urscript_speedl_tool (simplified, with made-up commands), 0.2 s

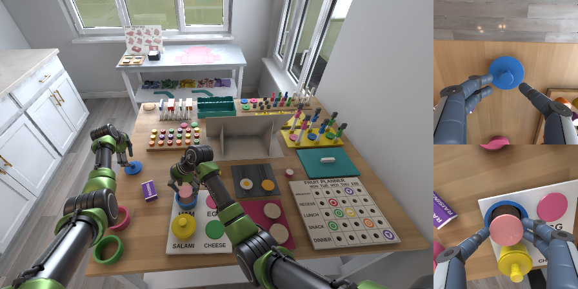R -130 731 454, 0 100 -1, 100 0 -8, 53, tips 0 -35 145, 12 34 147, -12 35 146. L -427 749 640, 0 100 0, 0 0 100, 44, tips 0 31 145, 12 -30 147, -12 -30 147. Base. Camera 1691, 0 71 70, 100 0 0

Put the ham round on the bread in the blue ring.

right: speedl(in_tool([0.000, -0.004, 0.055, 0.00, 0.00, 0.00]), a=5)
right: rq_move(179)
right: set_thumb([0.000, 0.000, 0.000])
right: set_index([0.000, 0.000, 0.000])
right: set_middle([0.000, 0.000, 0.000])
left: speedl(in_tool([0.000, 0.000, 0.000, 0.00, 0.00, 0.00]), a=5)
left: rq_move(166)
left: set_thumb([0.000, 0.000, 0.000])
left: set_index([0.000, 0.000, 0.000])
left: set_middle([0.000, 0.000, 0.000])
set_base([0.000, 0.000, 0.00])
